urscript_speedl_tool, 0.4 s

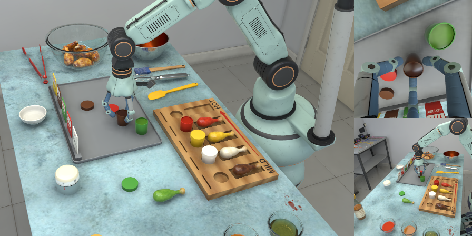R -119 829 1091, 1 100 0, -44 0 -90, 45, tips 0 -31 146, 26 15 147, -26 15 147. Base. Camera 871, 4 61 79, 100 -7 0

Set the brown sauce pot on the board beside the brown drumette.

speedl(in_tool([0.000, 0.000, 0.002, 0.00, 0.00, 0.00]), a=5)
rq_move(216)
set_thumb([0.000, 0.014, 0.002])
set_index([-0.005, -0.002, 0.001])
set_middle([0.005, -0.002, 0.001])
set_base([0.000, 0.000, 0.000])
